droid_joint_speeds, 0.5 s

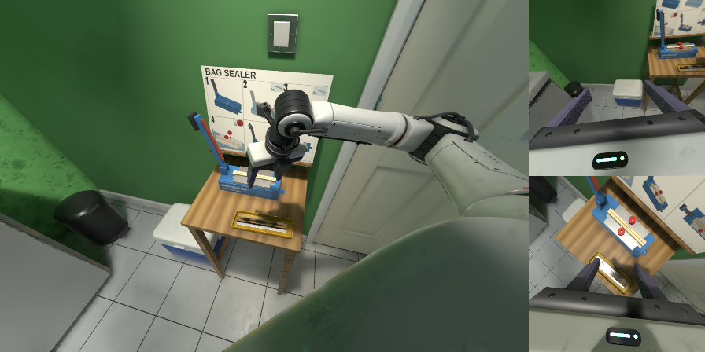R joints 72 53 -68 124 -113 92 71, 462 -205 196, 34 3 -94, -9 -99 -7, 80. L joints -18 48 65 125 -85 89 -22, 383 427 340, 76 -37 -54, -46 -89 -4, 128. Torso joints 351. Base. Head -28 46. Camera 142 -37 581, 62 -32 -72, -46 -89 0

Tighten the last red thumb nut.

done
